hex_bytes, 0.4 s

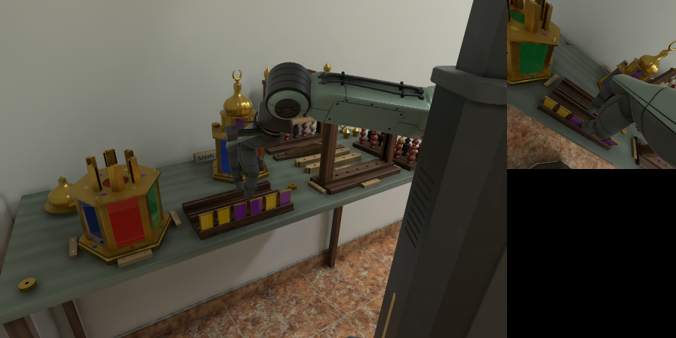R -22 331 593, 0 100 0, -47 0 88, 7, tips 19 38 148, 21 74 150, 8 52 90, -13 49 80. Base. Camera 423, 0 43 90, 100 1 0

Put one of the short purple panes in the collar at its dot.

88280291D80080081DF0C800800800800800800800800800800800800800800800
